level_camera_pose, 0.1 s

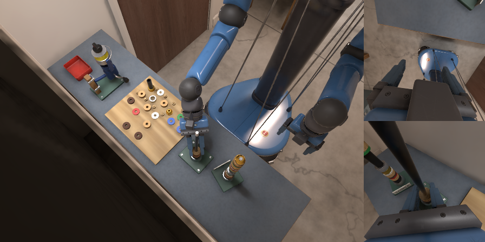R 16 796 223, 8 66 -74, -99 0 -10, 29. L 349 767 248, 0 100 0, -72 0 70, 94. Base. Camera 892, -4 92 39, 100 5 0
R504699306508566426401500490029 L587692312500600500428500570094 B500500500

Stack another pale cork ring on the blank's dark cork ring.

R504699306508567426401500490041
